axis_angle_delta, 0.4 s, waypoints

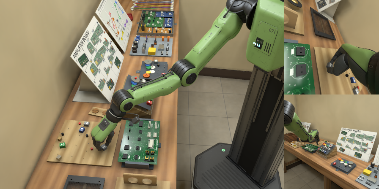R 720 -192 24, 3 -16 -99, 99 15 0, 6, tips 15 32 124, 15 62 125, 7 44 71, -10 41 63. Base. Camera 959 506 894, -40 -65 -64, -84 54 -2

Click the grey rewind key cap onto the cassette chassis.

position: 0.0 -0.2 0.0; rotation: 0.59 -0.06 -0.81 35.6; gripper: 0.0; thumb: 0.0 0.3 -0.1; index: 0.0 -0.2 -0.1; middle: 0.0 0.0 0.0; ring: 0.0 0.0 0.0
base: 0.1 0.0 0.0
